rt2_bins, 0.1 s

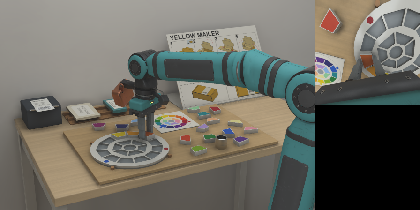R 406 312 43, 0 0 -100, -77 64 0, 31. Camera -981 401 667, 93 -8 -36, -9 -100 0

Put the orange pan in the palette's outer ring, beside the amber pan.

0 128 128 127 128 128 128 254
